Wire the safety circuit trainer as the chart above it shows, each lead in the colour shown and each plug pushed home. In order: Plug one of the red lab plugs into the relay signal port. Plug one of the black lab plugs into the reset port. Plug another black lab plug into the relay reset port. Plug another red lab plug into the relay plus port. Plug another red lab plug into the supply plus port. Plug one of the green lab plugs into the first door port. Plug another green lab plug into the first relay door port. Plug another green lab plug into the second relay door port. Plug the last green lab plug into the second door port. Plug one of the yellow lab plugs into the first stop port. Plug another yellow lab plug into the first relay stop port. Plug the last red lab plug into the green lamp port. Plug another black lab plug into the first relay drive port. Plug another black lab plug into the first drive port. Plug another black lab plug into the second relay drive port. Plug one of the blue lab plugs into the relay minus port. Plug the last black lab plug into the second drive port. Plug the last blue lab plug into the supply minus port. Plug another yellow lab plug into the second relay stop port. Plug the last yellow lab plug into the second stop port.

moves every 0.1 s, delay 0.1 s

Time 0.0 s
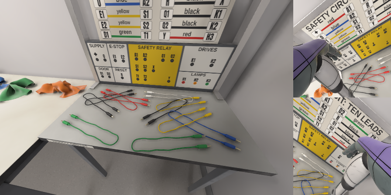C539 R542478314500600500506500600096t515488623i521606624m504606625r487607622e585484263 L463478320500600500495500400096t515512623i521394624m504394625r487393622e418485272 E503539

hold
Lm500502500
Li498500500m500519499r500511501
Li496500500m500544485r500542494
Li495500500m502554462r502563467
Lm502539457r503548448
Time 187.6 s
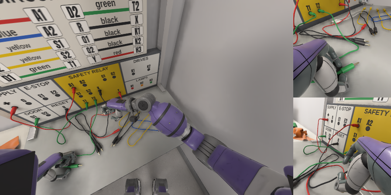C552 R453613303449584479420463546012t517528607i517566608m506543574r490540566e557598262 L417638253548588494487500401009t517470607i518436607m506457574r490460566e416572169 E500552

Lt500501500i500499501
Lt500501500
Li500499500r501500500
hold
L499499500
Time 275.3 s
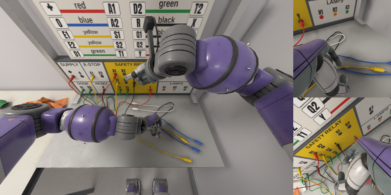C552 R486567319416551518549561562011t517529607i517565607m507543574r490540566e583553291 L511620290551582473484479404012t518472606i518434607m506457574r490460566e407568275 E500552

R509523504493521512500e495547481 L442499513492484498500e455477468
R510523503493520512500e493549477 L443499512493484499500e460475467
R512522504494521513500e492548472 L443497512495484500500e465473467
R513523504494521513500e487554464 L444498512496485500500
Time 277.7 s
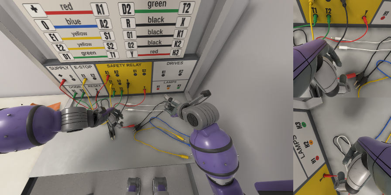C552 R523601322439519577531595501011t517529607i517565607m507543574r490540566e564607226 L470619299561578485521466408012t518472606i518434607m506457574r490460566e381550249 E500552

B500506433
R500500500 B499505436
B499504446
B500503458
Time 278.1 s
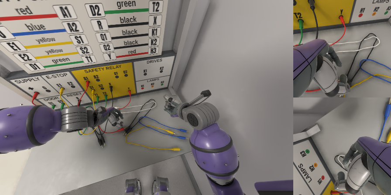C552 R524601322439519577531595501011t517529607i517565607m507543574r490540566e565607226 L471619299561578485521466408012t518472606i518434607m506457574r490460566e381550249 E500552

B500502476
hold
hold
L500500499
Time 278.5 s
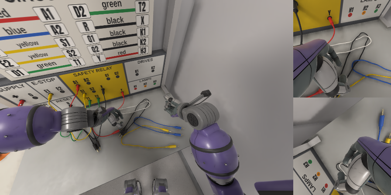C552 R523601322439519577531595501011t517529607i517565607m507543574r490540566e564607224 L470619299561578485521466408012t518472606i518434607m506457574r490460566e382550251 E500552

hold
hold
R508502510499498496500 L497502498502499501500
R517505521499497492500e504498521 L493505495504496502500
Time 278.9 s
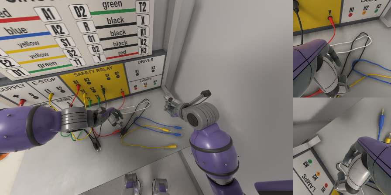C552 R524602322439519577532595501011t517529607i517565607m507543574r490540566e564607224 L470619299561578485521467408012t518472606i518434607m506457574r490460566e382550251 E500552

R525507531498495488500e504497531 L482511488509492504500
R530509537497494485500 L472516481514489506500
R533508541496494484500 L468518477516487507500
R533508541495494484500 L470518478516486508500
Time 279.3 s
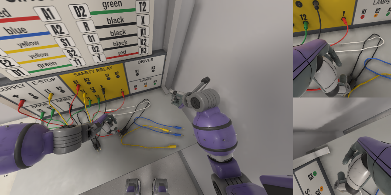C552 R537606338439536570552586501011t517529607i517565607m507543574r490540566e570604242 L459625292554584509537486408012t518472606i518434607m506457574r490460566e379551240 E500552

R528508535495495487500 L479513485512490506500
R521506526496497490500 L489507493507495504500
R512503514498499494500 L495503497503498502500
hold
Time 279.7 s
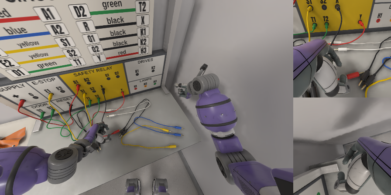C552 R546609350441549564564577500011t517529607i517565607m507543574r490540566e574598253 L453629288547585525547500412012t518472606i518434607m506457574r490460566e379553236 E500552

R500500500
hold
hold
hold
L506505503
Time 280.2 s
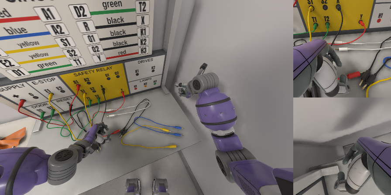C552 R546609350442549565564577500011t517529607i517565607m507543574r490540566e574598253 L452629288547585525547500412012t518472606i518434607m506457574r490460566e379553236 E500552

L511511506
L512516507500501500500
L511517506
L507516503
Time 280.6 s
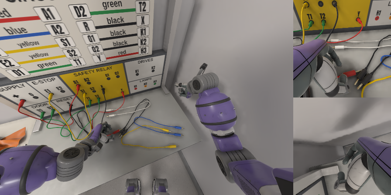C552 R546609350442549565564577499011t517529607i517565607m507543574r490540566e574598253 L456633290547585525546500411012t518472606i518434607m506457574r490460566e381559239 E500552

L503513501
L501508500e503503504
hold
hold
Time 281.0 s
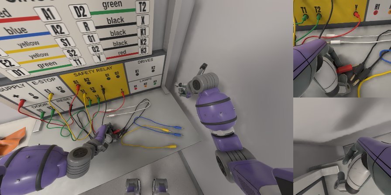C552 R546609350442549565564577500011t517529607i517565607m507543574r490540566e574598253 L458639291547585525546500411011t518472606i518434607m506457574r490460566e383563241 E500552

hold
Lt499500501i499500501
Lt499498501i499502501
Lt499496500i500505500
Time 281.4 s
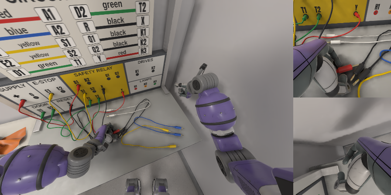C552 R546609350442549565564577500011t517529607i517565607m507543574r490540566e574599253 L458638291547585525546500411011t518472606i517434608m506457574r490460566e383563241 E500552

L499502500t500496500
Lt500496500i501505500
Li501505500
hold
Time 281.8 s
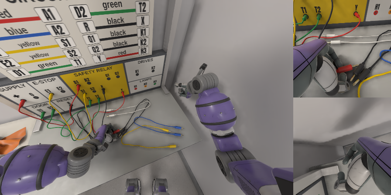C552 R546609350442549565564577500011t517529607i517565607m507543574r490540566e574599253 L458638291547585524546500411004t518467606i518440608m506457574r490460566e383563241 E500552

Lt499498500
Lt499498498i500504498m500500499
Lt501490494i502511494m500500497r500500497
Lt502482490i504518489
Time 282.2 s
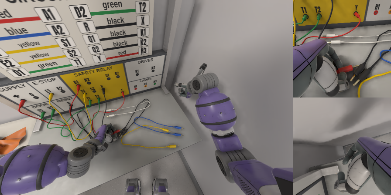C552 R546609350442549565564577500011t517529607i517565607m507543574r490540566e574598253 L458639291547585524546500411002t518466606i519442608m506457574r490460566e383563241 E500552

Lt502481489i504518488m500500497r500500497
Lm500500497r500500497
Lt502481489m500500497r500500497
Li504518488m500500497r500500497
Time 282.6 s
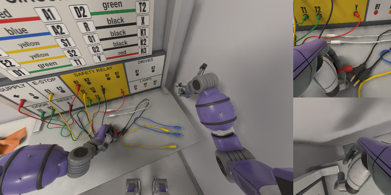C552 R546609350442549565564577500011t517529607i517565607m507543574r490540566e574598253 L458639292547585525546500411000t518465605i519443607m506457569r490460561e383563241 E500552

Lt502481489m500500497r500499497
L500499500
L501490502498499498500i504519488m500500497r500499498
L502477505495499495500t502482490i504518489r500499498
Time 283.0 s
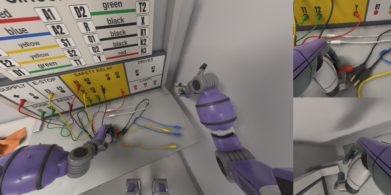C552 R546609350442549565564577500011t517529607i517565607m507543574r490540566e574598253 L458638291547585524546500411000t518465605i519443607m506457566r490459558e383563241 E500552

L502465508492499492500t501486493i503514492m500499497r500499498
L503458511489498489500t501491496i502510495r500499498
L502455513486497486500t501490495i502510494r500499499
L501453515484496484500t501487494i502512493m500499499
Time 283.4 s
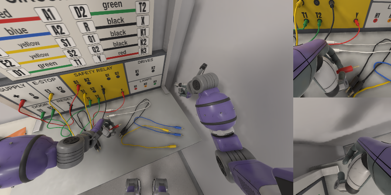C552 R546609350442549565564577500011t517529607i517565607m507543574r490540566e574598253 L460622295558580515548481414000t518465606i519444608m506456563r490457556e379550240 E500552

L501454516484495484500t502485492i503514491m500499500
L503455517483495484500t502483490i502516489
L505454519483494483500t503481488i500517488
L507455520484494483500t504480487i503519487
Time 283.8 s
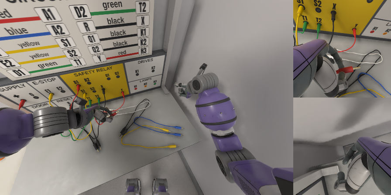C552 R546609350442549565564577500011t517529607i517565607m507543574r490540566e574598253 L461602302575566502545450426001t517465606i519444608m506455562r490457555e377540240 E500552

L510456521486493484500
L515456522487493486500e504495520
L522456524490493488500
L528459524494493491500
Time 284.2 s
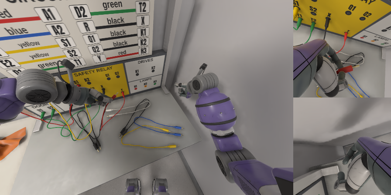C552 R546609350442549565564577499011t517529607i517565607m507543574r490540566e574599253 L467582311588548499539428443000t517465606i519444608m506455563r490457555e379538249 E500552

L534465524499494495500
L540469524504494498500
L544476523507494501500
L549481523508493503500t503481488i503517488e537500553
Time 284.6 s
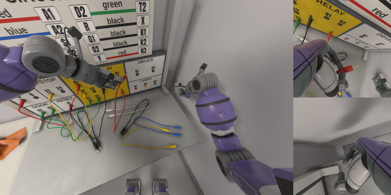C552 R546609350442549565564577499011t517529607i517565607m507543574r490540566e574598253 L483567322590542508539426446000t517465606i519444608m506455563r490457555e388540268 E500552

L550490521509492505500i504518488e544498552
L552497520508491507500t503483489i503516489
L551508518505487507500t503481488i503518488
L547519516501484505500t503480487i504518487e564521536
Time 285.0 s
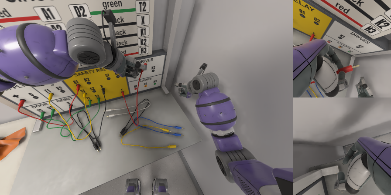C552 R546609350442549565564577499011t517529607i517565607m507543574r490540566e574598253 L504563331585548523552436443000t517465606i519444608m506455563r490457555e410540289 E500552

L541529513495482501500e562540523
L533537510491480497500e560562506
L525542507489479493500e555576489
L519544505489479490500e550576474
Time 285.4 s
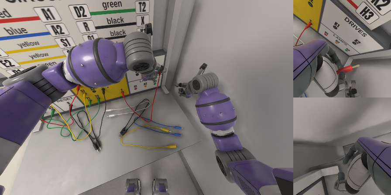C552 R546609350442549565564577499011t517529607i517565607m507543574r490540566e574599253 L520576337576551541564432465000t517465606i519444608m506455563r490457555e435563293 E500552

L514546505490480488500e543569464
L510547505491481486500e537560457
L506547506493481484500e531551453
L504548508495481482500e528544449
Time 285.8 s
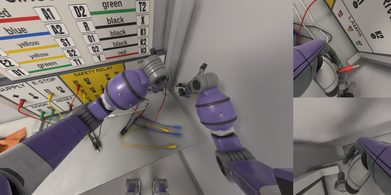C552 R546609350442549565564577499011t517529607i517565607m507543574r490540566e574598253 L526594340572544554555417494000t517465606i519444608m506455563r490457555e452588277 E500552

L501549510497483482500e524536449
L498548513499484483500e521527454
L493546521501486485500e513517468
L489541528502489488500
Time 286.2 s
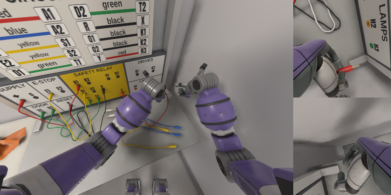C552 R546609350442549565564577500011t517529607i517565607m507543574r490540566e574598253 L527611345567530568534406508000t517465606i519444608m506455563r490457555e460598262 E500552

L486529531e496497506
L487515528e490491518
L491506518e491492515
Le496497506
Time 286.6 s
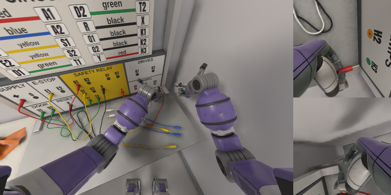C552 R546609350442549565564577500011t517529607i517565607m507543574r490540566e574598253 L523622358563522575523403509000t517465606i519444608m506455563r490457555e460598263 E500552

Lt504482489i504517489
L499501500t503486492i503513492m500500499
Lt502490495i502509495r500499499
Lt501491495r500499500
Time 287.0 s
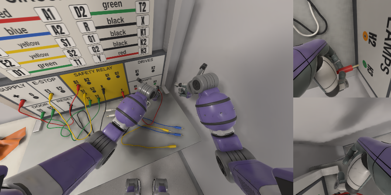C552 R546609350442549565564577500011t517529607i517565607m507543574r490540566e574598253 L522623360563522575523403509000t518465606i519444608m506455562r490457555e459597264 E500552

hold
Lm500500501
hold
L500500502499502500500
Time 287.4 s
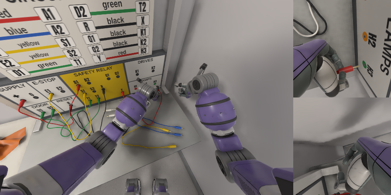C552 R546609350442549565564577500011t517529607i517565607m507543574r490540566e574598253 L522623360563522575523403509001t518465606i519444608m506455562r490456555e459597264 E500552

L499500503499503500500
L499500504499503500500
L499501503498503499500
L498500503498503499500
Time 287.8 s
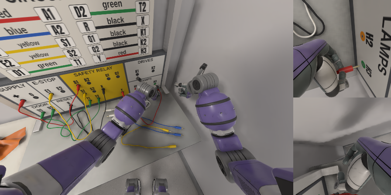C552 R546609350442549565564577500011t517529607i517565607m507543574r490540566e574598253 L522624361565523572524403509001t518465606i519444608m506455563r490456555e458596266 E500552

L498500503498503499500
L498500504
L498500504
L499500504
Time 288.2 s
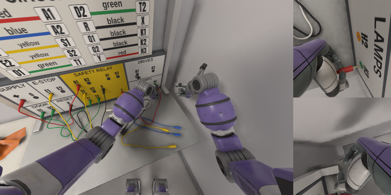C552 R546609350442549565564577500011t517529607i517565607m507543574r490540566e574598253 L521624362568524569523403511001t518465606i519444608m506455563r490456555e457595268 E500552

L499500504
L499500503
L499500503
hold
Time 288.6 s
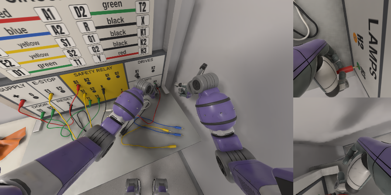C552 R546609350442549565564577500011t517529607i517565607m507543574r490540566e574598253 L520624364568524569523403511001t518465606i519444608m506455563r490456555e458594269 E500552

hold
hold
L499499502
L498499504
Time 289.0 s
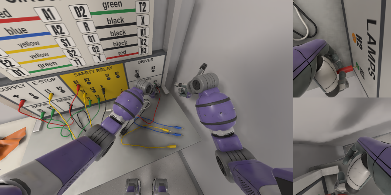C552 R546609350442549565564577500011t517529607i517565607m507543574r490540566e574598253 L520624364568524569523403511001t518465606i519444608m506455563r490456555e458594269 E500552

L498499505t501489495i501510494r500501500
L498499506t502487494i502512493
L498500506t502485492i503514491
L498500506t503483491i504515490
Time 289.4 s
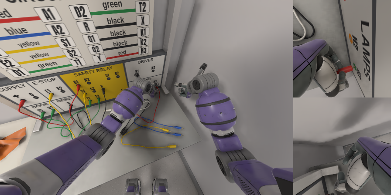C552 R546609350442549565564577500011t517529607i517565607m507543574r490540566e574598253 L520624366568524569523403511001t518465606i518444608m506455563r490457555e458593270 E500552

L497499506t503482489i504517488
L497499507t504480488i505519487
L496499509
L496499510i504519487
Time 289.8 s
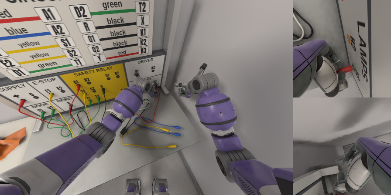C552 R546609350442549565564577500011t517529607i517565607m507543574r490540566e574599254 L519624367568524569523403511000t517465606i518444608m506455563r490457555e458592272 E500552

hold
L497499506
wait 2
R500500501 L499500502t503486492i503514491
R500500500 L500499496500500500500t501496498i501505498
